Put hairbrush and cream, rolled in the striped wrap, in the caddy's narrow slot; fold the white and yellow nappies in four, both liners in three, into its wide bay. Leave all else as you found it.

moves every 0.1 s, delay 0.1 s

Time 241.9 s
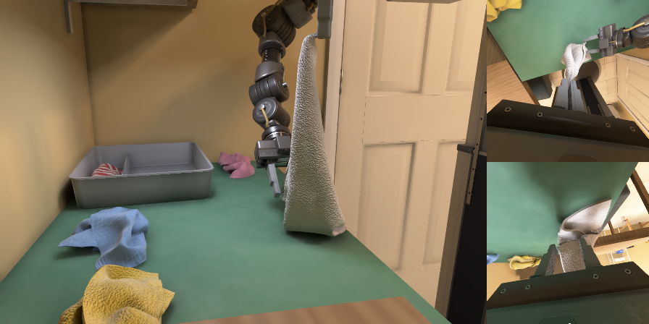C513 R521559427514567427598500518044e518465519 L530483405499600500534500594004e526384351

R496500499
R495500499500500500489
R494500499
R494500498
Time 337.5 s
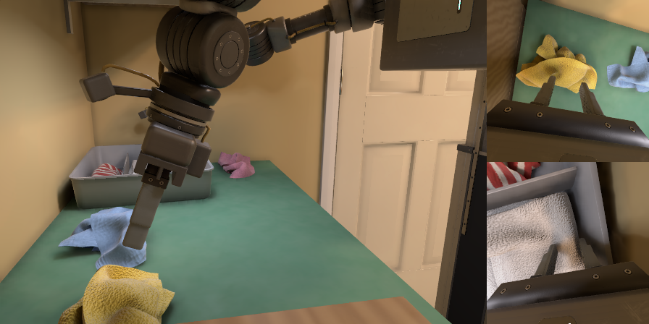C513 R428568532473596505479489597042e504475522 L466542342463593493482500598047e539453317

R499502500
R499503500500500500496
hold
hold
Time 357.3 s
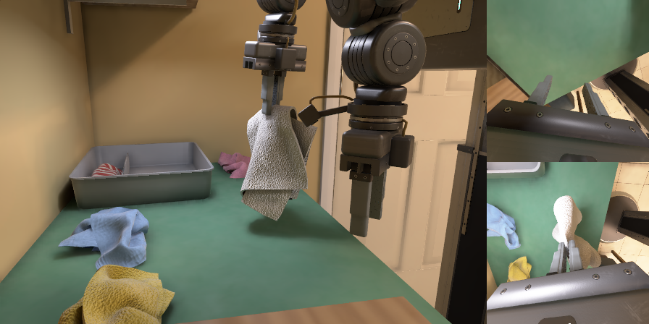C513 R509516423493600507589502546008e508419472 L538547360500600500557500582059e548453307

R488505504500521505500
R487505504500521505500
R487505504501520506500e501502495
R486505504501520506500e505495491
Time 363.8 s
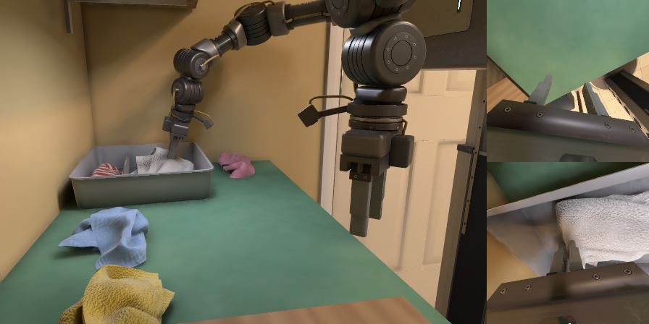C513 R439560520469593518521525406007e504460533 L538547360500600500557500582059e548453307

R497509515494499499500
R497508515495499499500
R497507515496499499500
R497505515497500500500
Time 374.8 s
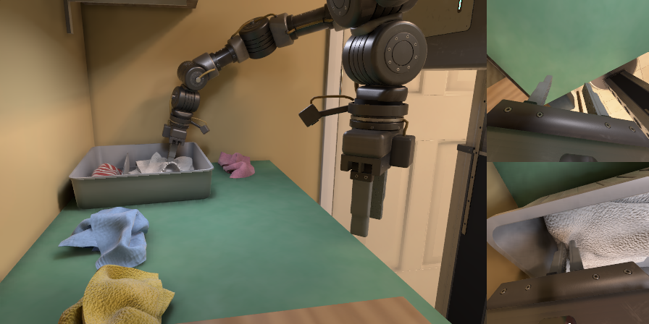C513 R435568534471596505523513404008e507469538 L538547360500600500557500582059e548453307

R500501500
R501501500
hold
hold
R501501500
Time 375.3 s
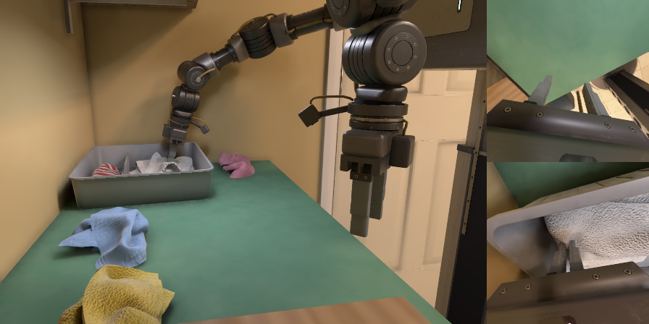C513 R435568534471596505523513404008e507469538 L538547360500600500557500582059e548453307

hold
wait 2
R501496497502500500500 L500500500501497500500
R502490494504500501500 L499500500502493500500
R503482489506499501500 L498500500503488500500
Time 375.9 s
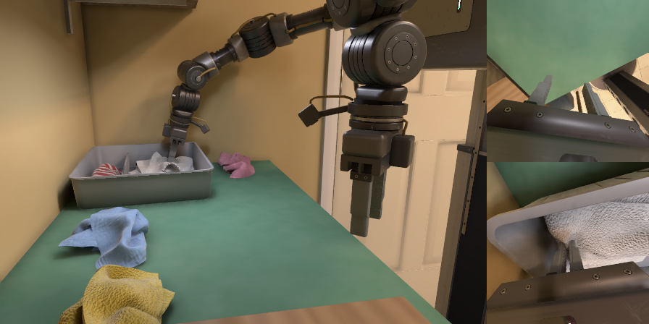C513 R435567533471595507523514404008e507469538 L538547360500600500555500584059e548453306

R504476486507499502500 L498500501504485500500
R504472484508499502500 L499500501505483500500
R504472484509499502500 L499500501505483499500
R505473482509499502500 L498500501505482499500
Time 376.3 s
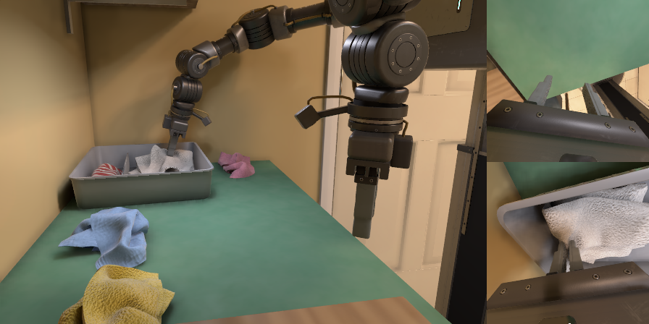C513 R436558528468594515524523406007e507462540 L537547361499600506537495593059e551453304

R506476478509498502500 L497500502505482499500
R508479474509496502500e492482484 L497501502506482499500
R509480470509495502500e491483479 L497500503507482499500
R511481469509495501500e492488479 L498500503507481499500
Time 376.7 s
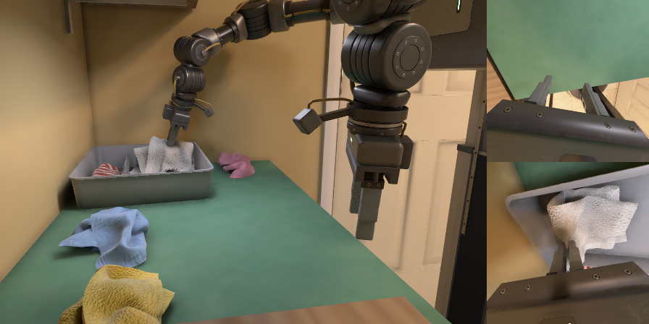C513 R440548518464590526527536411007e504454534 L536547362499599514510486598059e557455299

R511481468508495501500e492489478 L498499503507481498500
R512483468508493501500 L498500503507481498500
R514484469508492500500 L497500504507482497500
R519484468506489499500 L497499504507482497500e511502493
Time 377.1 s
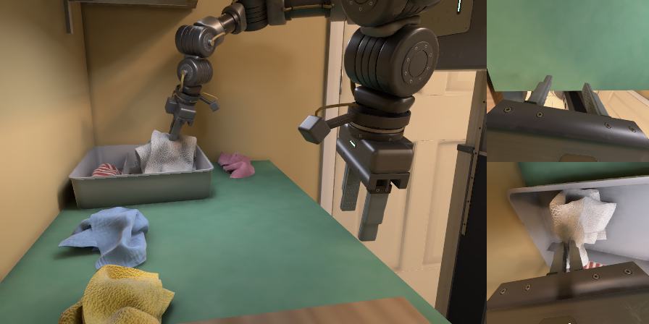C513 R444541505460586532534546418007e501450526 L535547363497597523485477596059e562457296

R524487467505487497500 L498499505508482496500e511501493
R526488467504486496500 L498499505508482496500
R526489468504486496500e497481480 L499500505508483495500
R527488468504485495500e497479478 L497499505508483495500
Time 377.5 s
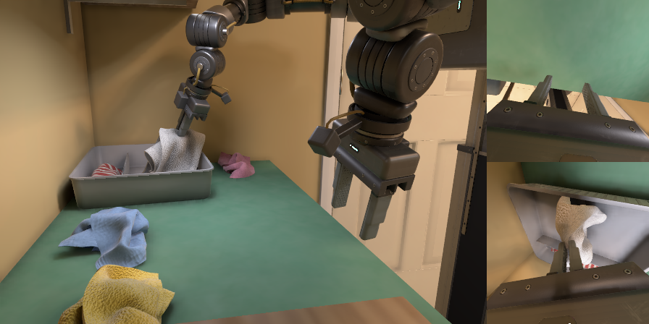C513 R452537494458586530547548426007e500447522 L534547365496595531464470588059e565458294

R527488468504485495500e498477476 L497499504508482496500
R528487467503485495500e499477476 L498499505508482495500
R529485468502485494500e501476480 L498499505508483495500
R531483469502484492500e502476483 L498499505508484494500
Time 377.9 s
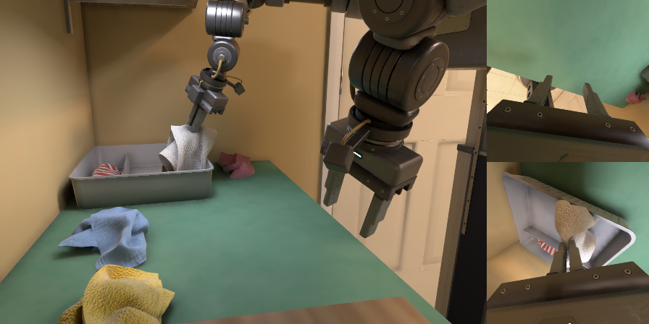C513 R463532481458587526564548440007e499438513 L533546366494592539442464574059e569460292

R532482470501484491500e504472483 L498499506508485493500
R532481469500484491500e505471483 L497498506508485493500
R533481469500484491500 L498500505508484492500
R533481469500484491500 L499499505508484492500
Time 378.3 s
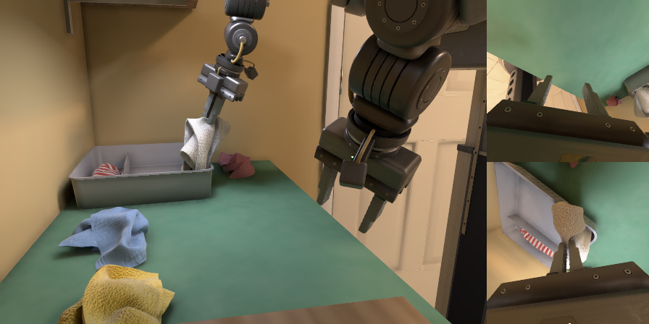C513 R475525470463591518580541456007e501427506 L532546368493588548425464556059e572461290

R533481469500484491500 L498499506509484492500
R533481469500484491500 L498499506508485493500
R533481470500483491500 L497499505508485493496
R534484469500484491500 L498499505508485491500
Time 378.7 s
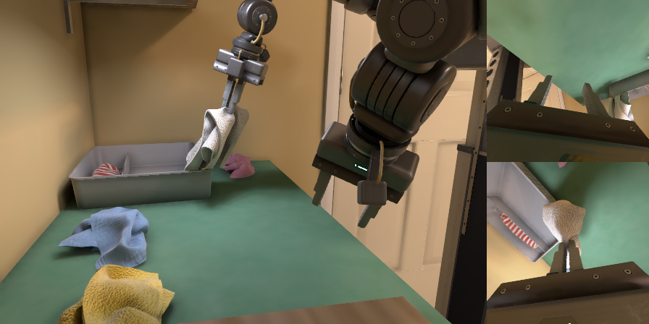C513 R490517456471595510592530477007e503419500 L531546371491582556411468532059e576464289

R535486469500484490500e505487484 L499499506509485490491
R535488468499484490500e505488483 L499498506509486489500
R535489469499484490500e505490484 L499498506509486489494
R536489470499485490500e504495483 L499499505509486489500
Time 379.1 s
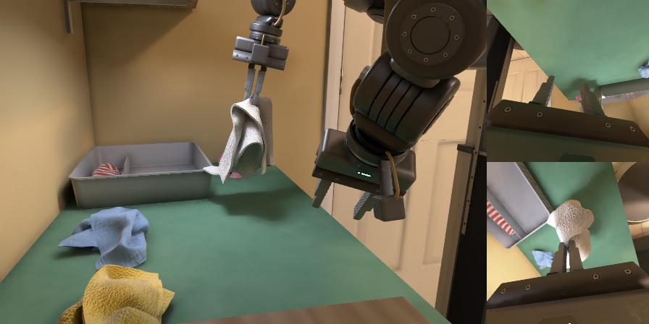C513 R503512444482598505598518497007e505415493 L530545373490576564403479510044e578466289

R536489470499485490500e505495481 L500499506509486489495
R536488469499485490500e505494481 L499498506509486489500
R534489471499485490500e505495481 L499499506509486489497
R529491475499487491500e504497484 L499499504507489491500
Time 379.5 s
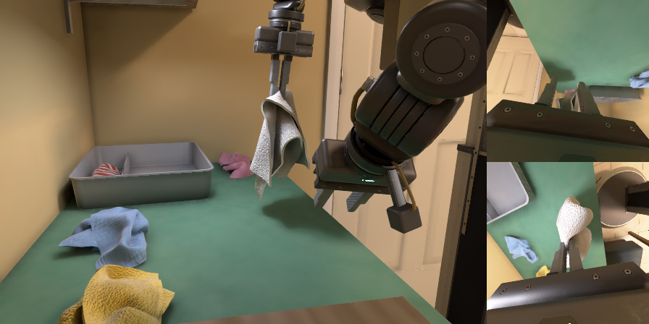C513 R515508434493600502599507514007e506413487 L530545375489571570401492492036e580468288

R521494482499490494500 L499499503505492494500
R512497490499495496500 L499499502503495497500
hold
hold
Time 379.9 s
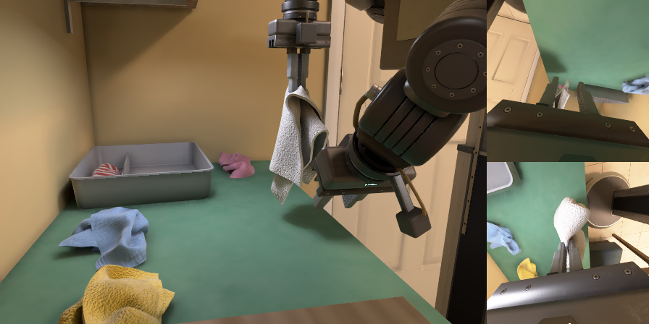C513 R523506427500600500597500525007e508412482 L530545376487567573402500482036e581470288

R500500501500499500500
hold
L501500500
hold
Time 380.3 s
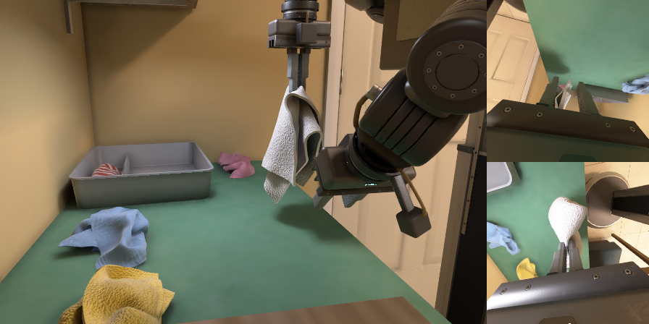C513 R523506428500600500597500525007e508412482 L530544376486567573402500482036e582470288

hold
hold
hold
hold
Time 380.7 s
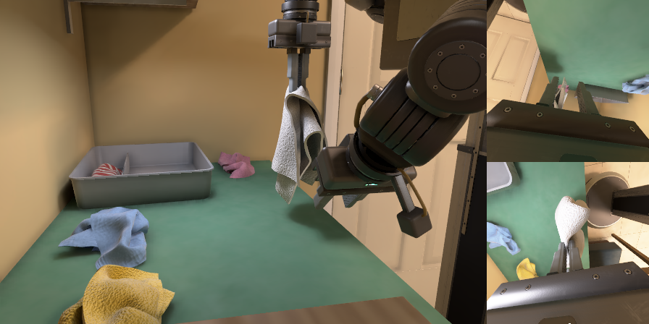C513 R523506428500600500597500525007e508412482 L530544376486567573402500482036e582470288

hold
hold
hold
hold
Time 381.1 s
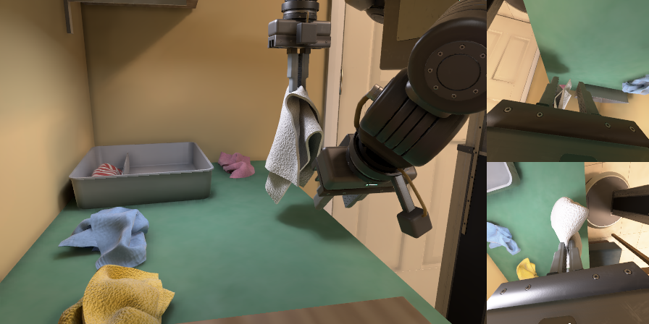C513 R523506428500600500597500525007e508412482 L530545376486567573402500482036e582470288

hold
hold
hold
hold
